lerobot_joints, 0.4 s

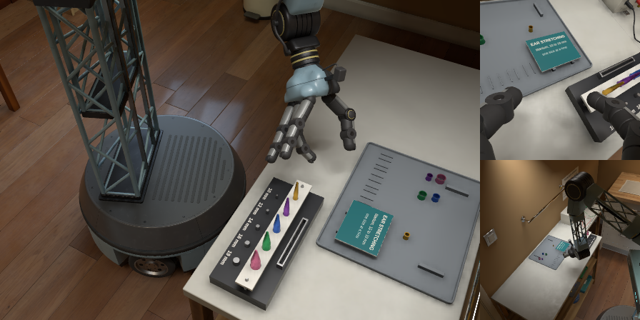R joints 29 60 -1 129 32 -56 82, 516 -397 112, 31 -68 -66, -80 -56 20, 83, tips 0 -61 176, 30 125 157, 0 45 178, -30 122 160. Torso joints 666. Base. Camera 406 -1126 881, -7 66 -75, 100 10 0
{"j1.pos": 28.8, "j2.pos": 60.1, "j3.pos": -0.7, "j4.pos": 129.0, "j5.pos": 31.9, "j6.pos": -55.6, "j7.pos": 81.8, "grip.pos": 54, "thumb_x.pos": 0.0, "thumb_y.pos": -60.6, "thumb_z.pos": 176.0, "index_x.pos": 30.3, "index_y.pos": 124.5, "index_z.pos": 156.8, "middle_x.pos": 0.0, "middle_y.pos": 45.2, "middle_z.pos": 177.9, "ring_x.pos": -30.3, "ring_y.pos": 121.8, "ring_z.pos": 159.6, "t1.pos": 665.9, "forward.pos": 0.0, "left.pos": 0.0, "turn_left.pos": 0.0}

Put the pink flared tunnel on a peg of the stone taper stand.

{"j1.pos": 32.6, "j2.pos": 54.3, "j3.pos": 1.0, "j4.pos": 123.7, "j5.pos": 21.6, "j6.pos": -28.7, "j7.pos": 72.9, "grip.pos": 34, "thumb_x.pos": 0.0, "thumb_y.pos": -46.2, "thumb_z.pos": 176.0, "index_x.pos": 30.3, "index_y.pos": 124.1, "index_z.pos": 157.2, "middle_x.pos": 0.0, "middle_y.pos": 26.2, "middle_z.pos": 177.9, "ring_x.pos": -30.3, "ring_y.pos": 124.7, "ring_z.pos": 156.9, "t1.pos": 665.8, "forward.pos": 0.2, "left.pos": 0.0, "turn_left.pos": 0.0}
